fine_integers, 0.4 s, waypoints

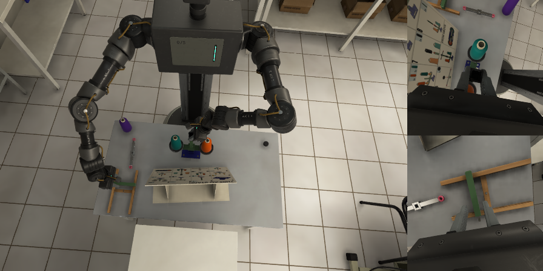R 582 -400 70, 1 24 -97, 100 -6 0, 34. L 381 -17 245, -1 -46 -89, -100 2 0, 23. Base. Camera 871 -4 1388, -40 4 -92, -1 100 5
58185,-39997,7003,-21519,-20301,-2620,3446,38058,-1743,24527,19354,-19705,4760,2290,0,0,0

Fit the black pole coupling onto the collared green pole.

58232,-39886,6647,-21560,-20328,-2626,3446,37875,-2294,22664,18873,-20067,4636,1362,1,-1,-1
